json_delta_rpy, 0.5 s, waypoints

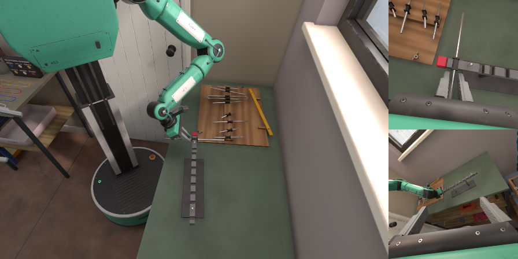R 363 -235 471, 33 82 -47, 74 -53 -41, 110. L 356 291 121, 30 47 -83, 85 -53 0, 17. Base. Camera 911 -9 908, -56 34 -76, 51 86 1

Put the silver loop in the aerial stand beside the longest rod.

{"right": {"position": {"x": 0.0, "y": -0.5, "z": -0.1}, "rotation": {"roll": 0.0, "pitch": -0.1, "yaw": 0.0}}, "left": {"position": {"x": -36.4, "y": 40.7, "z": 42.9}, "grip": 0.39}, "base": {"forward": 0.1, "left": -0.2, "turn_left": 0.0}}
